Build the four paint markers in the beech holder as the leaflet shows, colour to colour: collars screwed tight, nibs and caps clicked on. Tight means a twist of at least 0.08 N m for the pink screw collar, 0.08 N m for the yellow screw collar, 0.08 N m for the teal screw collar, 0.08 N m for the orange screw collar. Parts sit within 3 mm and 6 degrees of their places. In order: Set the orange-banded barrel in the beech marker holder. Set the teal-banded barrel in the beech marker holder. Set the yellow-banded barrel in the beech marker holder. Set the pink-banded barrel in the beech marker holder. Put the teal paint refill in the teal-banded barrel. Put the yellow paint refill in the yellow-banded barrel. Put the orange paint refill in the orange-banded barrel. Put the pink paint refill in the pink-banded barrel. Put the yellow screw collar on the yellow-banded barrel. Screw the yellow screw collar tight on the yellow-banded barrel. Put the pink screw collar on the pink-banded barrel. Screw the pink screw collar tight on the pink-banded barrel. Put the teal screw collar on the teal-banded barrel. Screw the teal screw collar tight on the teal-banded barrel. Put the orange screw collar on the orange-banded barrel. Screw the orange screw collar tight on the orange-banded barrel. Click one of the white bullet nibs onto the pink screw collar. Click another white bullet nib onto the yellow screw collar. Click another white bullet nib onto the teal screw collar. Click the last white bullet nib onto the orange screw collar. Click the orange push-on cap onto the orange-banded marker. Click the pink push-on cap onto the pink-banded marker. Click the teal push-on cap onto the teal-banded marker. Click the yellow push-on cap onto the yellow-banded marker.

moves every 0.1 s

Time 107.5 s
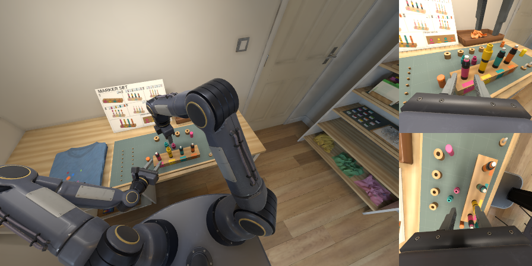C552 R460648353501600500565499424044e507547305 L442666330520539590598499478040e374590275

R501519514500449501500 L500499502
R501520513500449501500
R501520513500449501500
R501522511500449500500
R502523509501451500500
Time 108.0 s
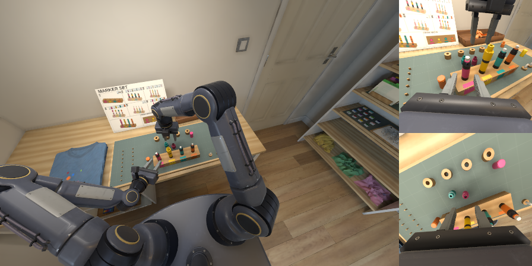C552 R460658359500600499600500497044e510556318 L442666330520539590598499478040e374589275

R501525508501457500500
R501525506500466500500
R501522504500480500500
R501516501500492501500
R501508500
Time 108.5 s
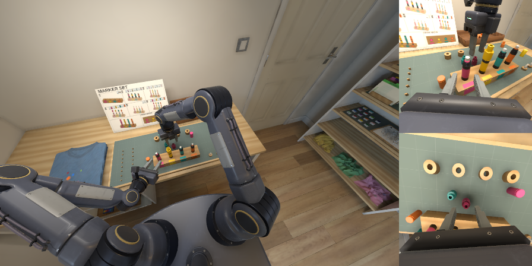C552 R460670362500600500589500547044e510563325 L442666330520539590598499478040e374589275

hold
hold
hold
R502507500 L503502505
R502515500 L504505511500499501500
R502523501 L505507516
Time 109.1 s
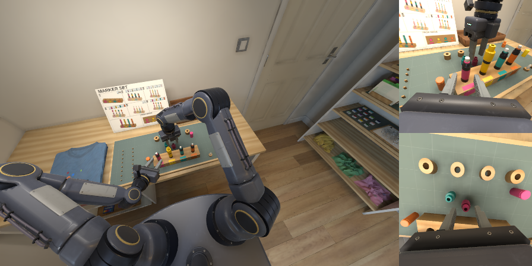C552 R460675362500600500589500546044e509565326 L443668333519539590598500479040e375590277

R501526500 L505507517
R501521499 L504505514
R501514499501500500475 L503503509500500500477
R501506500 L502501504
R501503499 L502500501
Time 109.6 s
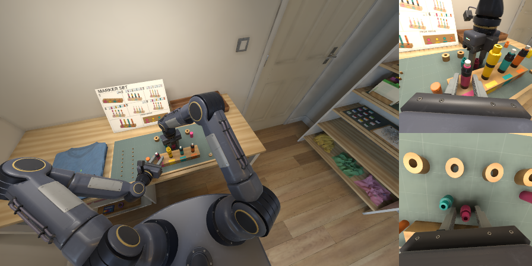C552 R460683362500600500589500546044e507571328 L444670339519539590598500479024e377593282

hold
hold
L501500500
hold
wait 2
R501490499500499500500
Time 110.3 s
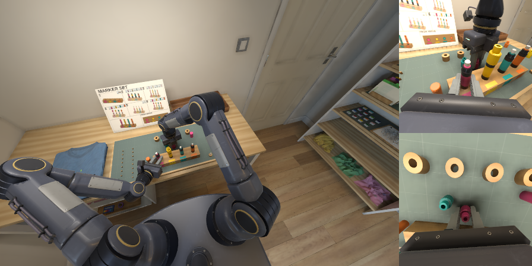C552 R460683362500600501589500546024e506571328 L444670339519539590598500479021e377593282

R501480499500495500500
R499469497500480501500
R498465495501463501500
R497467494502451501500
R497473493503446501500
